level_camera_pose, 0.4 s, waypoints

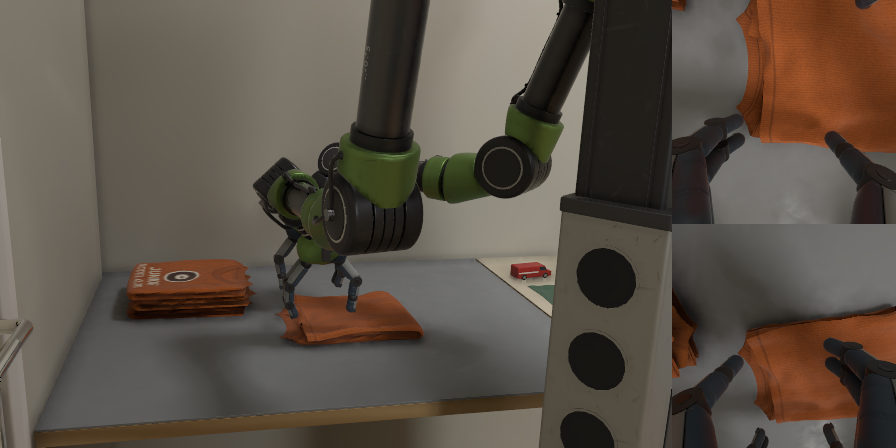R -42 441 1304, 5 100 -4, 99 -5 15, 89, tips 0 -54 146, 12 51 147, -12 53 147. L -18 443 1164, -1 100 8, 98 -1 18, 88, tips 0 54 146, 12 -52 147, -12 -51 146. Base. Camera 1307, 0 24 97, 100 -2 0
R489610576505600496599495515089t500500500i500500500m500500500 L496611541499600508598499518088t500500500i500500500m500500500 B500500500

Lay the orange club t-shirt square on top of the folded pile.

R488612576508600496599493515074t500508500i500493500m500492500 L494612540502600508598496518074t500493500i500508500m500507500
